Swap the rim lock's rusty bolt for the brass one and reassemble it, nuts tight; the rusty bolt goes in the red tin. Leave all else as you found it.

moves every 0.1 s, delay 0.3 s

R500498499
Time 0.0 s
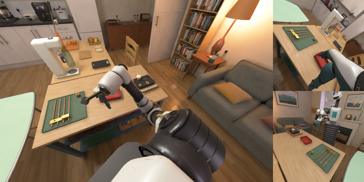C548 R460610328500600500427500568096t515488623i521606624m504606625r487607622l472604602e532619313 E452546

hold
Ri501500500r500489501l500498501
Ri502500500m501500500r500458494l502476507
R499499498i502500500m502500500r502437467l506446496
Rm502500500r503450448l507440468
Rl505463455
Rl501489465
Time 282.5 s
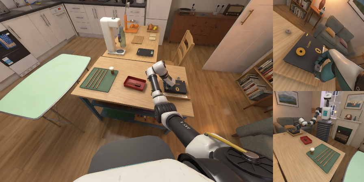C553 R571647369500600501595500469020t513528624i524562625m506564626r490543556l478542551e541609297 E491550

R499499499500447500500t501499500r500497505
R499498498500436500500r500499506l501499506
R500498498500434499500i500501500
R500498498500433499500r500500504
R500498499500434499500l500500502
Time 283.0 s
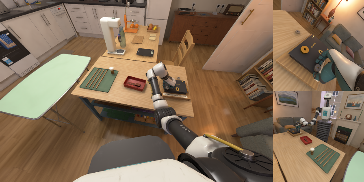C553 R571647369499600500600501504033t514522624i524570625m506571625r490541560l478540554e542616289 E491550

R499498499500436500500r500500502
R499498500500437500500r500500501
R498498500500438501500
R499498499500439501500
R499498499500439501500
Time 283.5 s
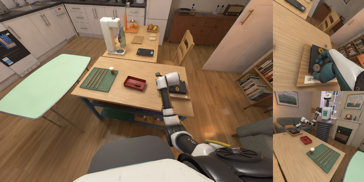C553 R571646369501600500553500585033t515523624i524571625m506571625r490540565l479540559e557626272 E491550

R499498499500441501500
R499498500499442501500
R500498499499441501500
R500497500499442501500t500505500i500496500m500496500
R500497499500443501500
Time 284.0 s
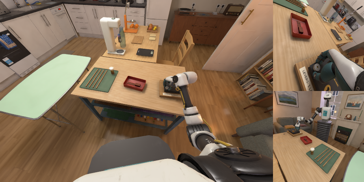C553 R570647369502600500456500590033t515523624i524571625m506571625r490540566l478540559e581618273 E491550

R499497499500446501500i500496500
R498497498500462501500t500504500i500496500m500496500
R498496499500481500500t500504500i500496500
Rt500499500i500496500m500496500
R500498498500501499500i500501500m500496501
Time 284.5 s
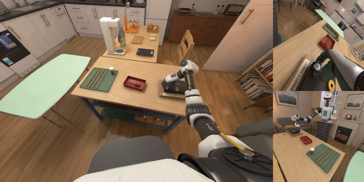C553 R570647369500600500400500508025t515527624i524567625m506567625r490540566l478540559e577604294 E491550

R500498498500516500500i500501500m500496501
R500499499500536500500t501505499i499497499m500500499
R500499498500550500500t501510498i499494499m500498498r500500498l501500498
R500498498500556500500t502514496i499492498m499495496r500500497
R499498498501558500500t502514496i499492498m499493497r500500497l501500497
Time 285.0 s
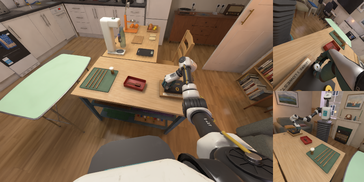C553 R570646369500600500400500496023t515527624i524566625m506563626r490540566l478540559e575602297 E491550

R499498499501560500500r500500497
R498498499501560500500t502512497r500500497l500500498
R498498500501560501500r500500497l500500498
R498498500501561500500r500500497l500500498
R499498500501562500500
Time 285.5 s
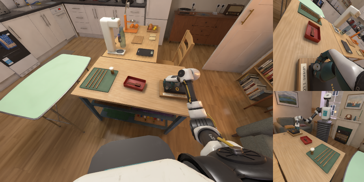C553 R570647369501600499434501575019t514530624i524564625m506564625r490540562l479540556e583616276 E491550

R499498500501562499500t503514496m500495498r500501497l500501498
R499498500500563499500
R499498500500565499500
R499498501500567499500m500496499r500501499l500501499
R499498501500568499500
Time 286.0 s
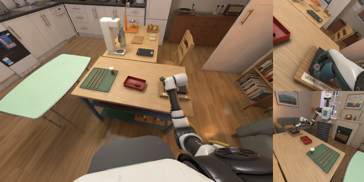C553 R571647369499600500527500596019t514529624i524563625m506562624r490540558l479540553e563626271 E491550

R499497501500568499500
R499497501500567499500t505515496r499501499l500500499
R500497500500559499500t503510498i499496499m500497499
R500497500500537499500t501502500i500499500m500499500r501500500l500500501
Rt500498500i500502500m500501500r501499501l500500501
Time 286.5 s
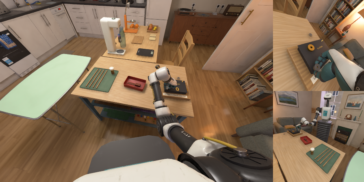C553 R571647369499600500598501522019t513529624i524563625m506563625r490542557l478542552e544619286 E491550

Rt501496500i500504500m500503500
R499498499500493500500t501495500i500507500m500506500r500500501
R499499499500472500500t502496500m500506500r499499504l500500501
R499499499500450500500t502498500l501497503
R500499498500437500500m501501500l501499503
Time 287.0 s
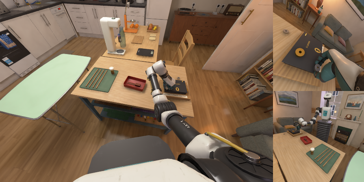C553 R571647369500600500595500468024t512526624i524565625m506565625r491541557l478542552e541608297 E491550

R500497498501434499500r500500505l501498504
R500498498500433499500
R499498499500434499500r500500504l501499503
R499498500500435500500l500500502
R499498500501436500500
